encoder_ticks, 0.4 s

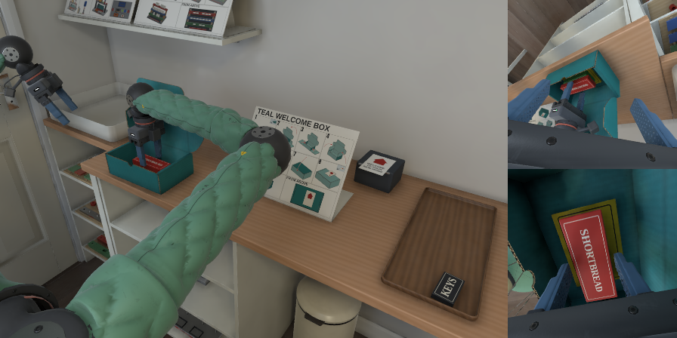R joints 97 4 -91 84 -83 89 -7, 740 250 65, 0 0 -100, 100 -5 0, 58. L joints 113 84 -90 121 109 -81 -8, 617 438 227, 30 -36 -88, 74 67 -2, 110. Torso joints 520. Base. Camera -24 -576 661, 75 43 -51, 50 -87 1
3154,2093,1010,3005,1101,3065,1969,58,3339,3000,1029,3421,3292,1123,1958,110,520,0,0,2048

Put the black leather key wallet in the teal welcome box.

3190,2187,1044,3093,1137,3105,1969,58,3339,2999,1028,3421,3292,1123,1959,110,519,0,0,2048
